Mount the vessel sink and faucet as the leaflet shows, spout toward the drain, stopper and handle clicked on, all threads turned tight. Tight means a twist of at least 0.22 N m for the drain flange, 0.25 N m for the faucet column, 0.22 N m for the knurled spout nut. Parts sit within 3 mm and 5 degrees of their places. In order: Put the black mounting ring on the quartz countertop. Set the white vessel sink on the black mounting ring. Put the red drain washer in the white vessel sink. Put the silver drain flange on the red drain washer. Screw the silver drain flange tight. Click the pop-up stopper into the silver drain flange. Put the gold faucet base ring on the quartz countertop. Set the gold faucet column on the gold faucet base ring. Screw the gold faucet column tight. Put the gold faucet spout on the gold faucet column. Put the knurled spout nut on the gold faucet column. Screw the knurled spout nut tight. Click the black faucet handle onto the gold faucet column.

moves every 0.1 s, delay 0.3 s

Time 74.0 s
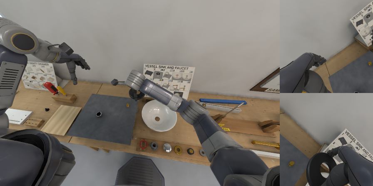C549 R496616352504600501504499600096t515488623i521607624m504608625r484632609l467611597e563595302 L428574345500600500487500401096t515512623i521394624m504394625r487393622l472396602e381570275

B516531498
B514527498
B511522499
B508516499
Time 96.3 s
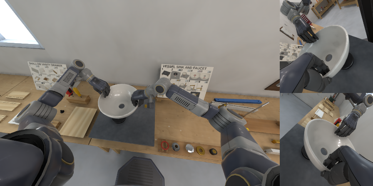C549 R497629335495600502405494530003t515537624i521555626m504555625r487555622l472558610e592594292 L437630356506600498406506533003t516461624i521443626m505443626r488442622l474439609e398587295

hold
hold
hold
hold
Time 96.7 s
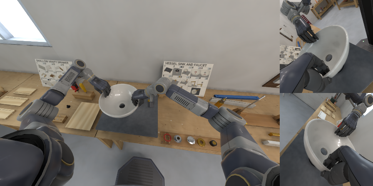C549 R498629337495600502405494530003t515537624i521555626m504555625r487555622l472558610e593594293 L438630358506600498406506533003t516461624i521443626m505443626r488442622l474439609e400586298

hold
hold
hold
Ri497467480l501494498
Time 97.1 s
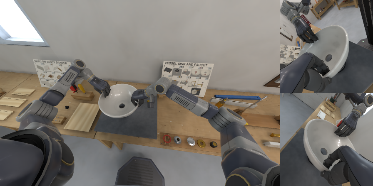C549 R497630336494600502405494530003t515537624i521554626m509555625r487555622l472558610e591594290 L437630356506600497406506534003t516461624i521443626m505443626r487442621l474440609e398586294

hold
R501497497500500500500 L501496497500500500500
R500500496 L500499496
R499503496m496483490r502491496l502495499 L499503497
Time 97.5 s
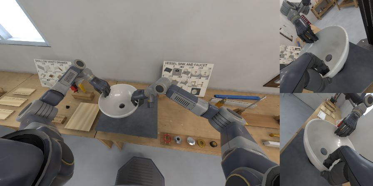C549 R497629336494600502405494530003t515537624i521554626m509555625r487555622l472558610e592594291 L437630357506600498406506534003t516461624i521443626m505443626r487442621l474440609e399586295

R499507498 L499507498
R500509498 L500509498
R500507498 L500506498
R500503497 L501502498501499501500
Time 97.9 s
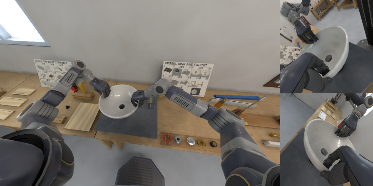C549 R496632336494600502405494529003t516537624i521554626m508555625r488555621l473557609e591595290 L437632356506600497406507535003t516462624i521444625m505444626r487442621l474440609e399587295

R501499497 L501498498
R501496498500502499500 Lt509449460l499501500
Rt511554457m498484491r500492496l501495498
hold
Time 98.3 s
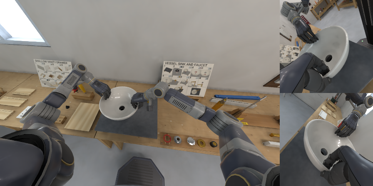C549 R496637335494600502405494529003t516537624i521554626m507555625r489554621l473557610e591598289 L437637356506600497406507534003t516462624i521444625m505444626r487442621l474440609e400589294

hold
R502496498i497468481m497483490l501496499
R503496497500502499500 L502495497
R504495497 L503494496
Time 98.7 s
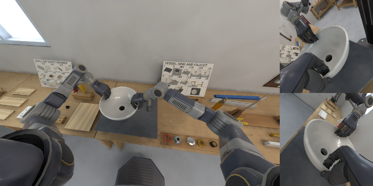C549 R496637335494600502405494530003t516537624i521554626m509555625r488554621l473557609e591598289 L437637356506600497406507534003t516462624i521444625m505444626r487442621l473440609e400590295

Rt512554457m501487494
L501495498
hold
hold
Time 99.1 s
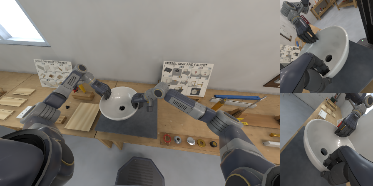C549 R496637335494600502405494530003t515536624i521554626m502554625r488554621l473557609e591598289 L437637356506600497406507534003t516462624i521444625m505444626r487442621l473440609e399590294

R501499498 L500498498
R500502497m503488494l500495498 L499501497
R500504497 L499503497
R500505498 L500504498
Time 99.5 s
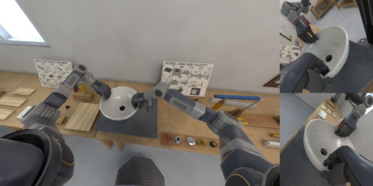C549 R496636335494600502405494530003t515537624i521554626m502555625r488554621l473557609e591598289 L437637356506600497406507534003t516462624i521444625m505444626r487442621l473440609e399590294

R501505498m501486493l499496499 L501505498
R502505498 L501505498
R502505499 L501504498501498501500
R502504498m499485492l499495499e499500501 L501503497
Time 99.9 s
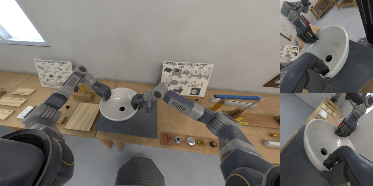C549 R496640335494600502405494530003t516537624i521554626m505555625r488554621l473557609e590599288 L437640356506600497406507534003t516462624i521444625m505444626r487442621l473440609e400591294

R501502498e499499501 L501502497r502509496l501502500
R501501498e499499501 L501500498
Rm500486493l500494498e499499502
Lr501507497l499502499
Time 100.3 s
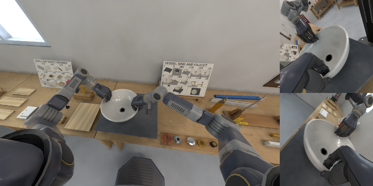C549 R496644335494600502405494530003t516537624i521554626m506554625r488554621l473557609e590601287 L437644356506600498406506534003t516462624i521444625m505444626r487442621l473440609e401593293

hold
hold
R501501499500501500500t505533484i498483492m500493497r501496498l500497499 L501502498500500501500t503469485i499518492m500511495r500503499l500501500
Rt500501500i500500501m499500500r500500501l500501500 Lt500501500i500501500m500501500r499500500l501500500
